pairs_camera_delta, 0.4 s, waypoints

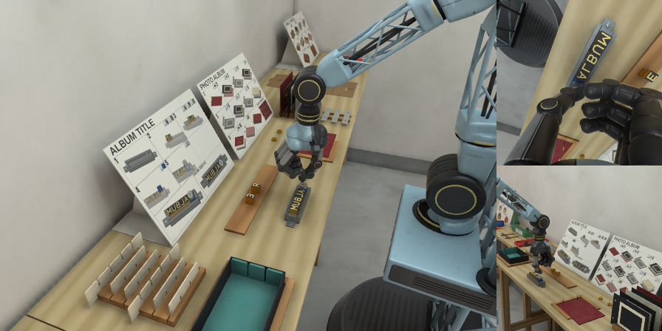R 161 28 1058, 1 84 54, -100 5 -6, 0, tips 0 0 176, 30 14 133, 0 15 132, -30 14 132. Base. Camera 681, 0 -84 -54

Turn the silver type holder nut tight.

position x=+6 y=+2 z=-3 rotation rx=-0.4 ry=-32.6 rz=-20.9 index index_x=+0 index_y=+0 index_z=+0 middle middle_x=+0 middle_y=+1 middle_z=+1 ring ring_x=+0 ring_y=+0 ring_z=+0 | base forward=+0 left=+0 turn_left=+0.0
